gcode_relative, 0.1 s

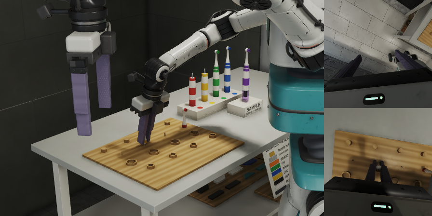R 527 -258 34, 22 -14 -97, -56 -83 0, 16. L 471 422 392, 0 0 -100, 0 -100 0, 128. Base. Camera 178 1340 769, 16 -92 -36, -99 -17 -2

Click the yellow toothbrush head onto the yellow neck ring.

T1 G91 G1 X-2.5 Y-5.3 Z12.3 A0.0 B0.0 C0.0 S0.2
